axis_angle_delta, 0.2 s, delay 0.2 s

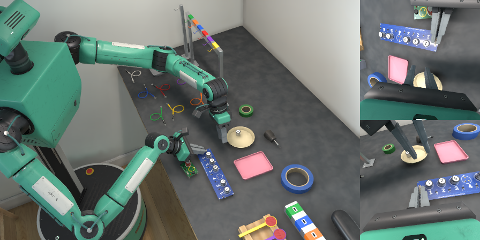R 655 45 28, 66 42 -62, 54 -84 0, 4. L 737 78 82, 15 -27 -95, -51 80 -31, 26. Camera 898 -802 1146, -24 65 -73, 97 24 -11

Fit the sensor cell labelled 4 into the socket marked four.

right position: 0.0 0.0 0.0; rotation: -0.10 -0.99 -0.08 0.1; gripper: 0.0
left position: 1.6 3.5 0.6; rotation: 0.46 -0.34 -0.82 30.2; gripper: 2.9
